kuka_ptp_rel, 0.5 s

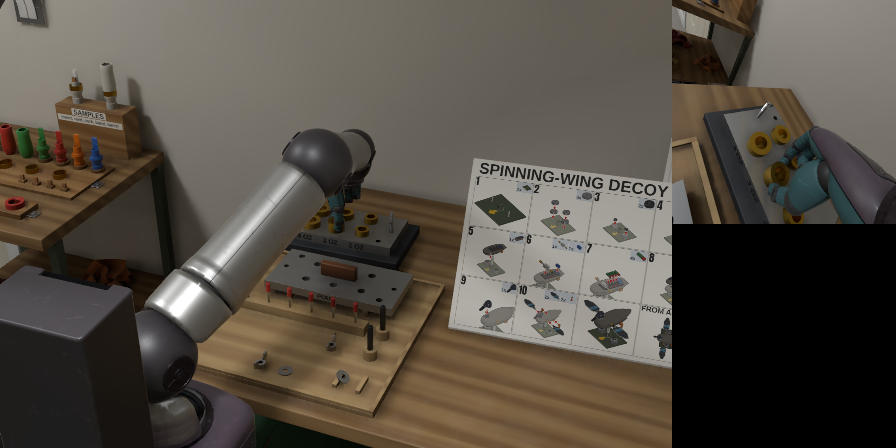R joints 20 64 36 57 -13 34 -35, 770 25 61, 2 -1 -100, 85 53 2, 16, tips 17 24 124, 15 65 126, 7 45 62, -10 43 56, -22 42 51. Torso joints 687. Base. Camera -688 -551 943, 81 32 -49, 36 -93 -1

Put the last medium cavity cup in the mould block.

PTP_REL {A1 0.00, A2 0.25, A3 -0.04, A4 0.04, A5 -0.02, A6 -0.26, A7 -0.10}
GRIP(1.2)
SET_thumb({thumb_x -2.0, thumb_y -1.2, thumb_z 1.1})
SET_index({index_x -0.5, index_y 1.5, index_z 0.8})
